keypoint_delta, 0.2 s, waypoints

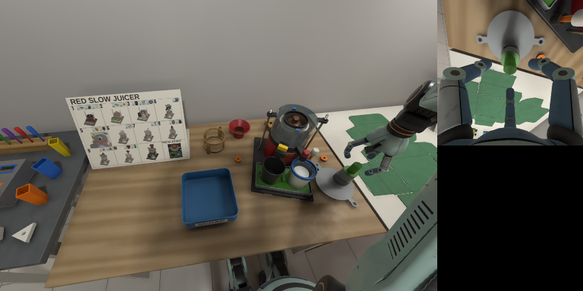R 499 492 330, 0 100 0, 6 0 100, 72, tips 0 -44 147, 38 22 147, -38 22 147. Base. Head -8 51. Camera 644, 0 78 63, 100 0 0

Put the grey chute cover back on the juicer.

R501508501500500504500500496t500501499i500500500m500500500 B500500500 E501500
